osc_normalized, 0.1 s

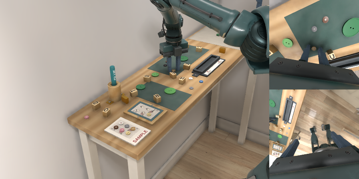R 346 63 1177, 0 0 -100, 0 -100 0, 110. L 455 405 895, 0 -1 -100, 30 -96 1, 28. Base. Camera -677 561 1508, 85 1 -53, -2 -100 -6

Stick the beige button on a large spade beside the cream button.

[0.000, 0.000, 0.000, 0.000, 0.000, 0.000, -1.00, 0.000, 0.000, 0.000, 0.000, 0.000, 0.000, 0.82, 0.000, 0.000, 0.000]
